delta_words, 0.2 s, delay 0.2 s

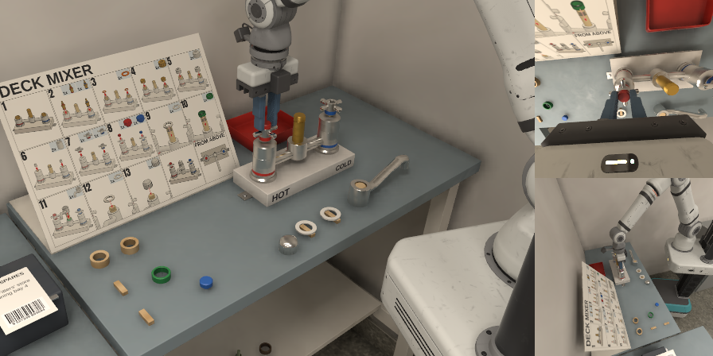R 22 567 1019, 0 100 -1, 76 0 65, 21. Camera 725, 2 57 82, 100 -4 0

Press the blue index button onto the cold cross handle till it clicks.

R up 3 open 14
